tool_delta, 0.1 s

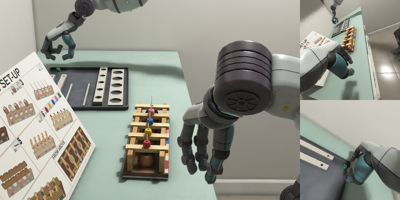R -367 507 1649, 0 100 0, -100 0 0, 12, tips 24 35 133, 26 81 135, 8 54 93. L 110 417 678, 0 100 0, 40 0 -92, 20, tips 21 -38 153, 30 -78 155, 6 -78 154. Base. Camera 559, 1 38 92, 100 -2 0

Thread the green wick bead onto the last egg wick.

R502501503500500500499t500500500i500499500m500501500 L500500500500500500501t500500500i500500500m500500500 B500500500
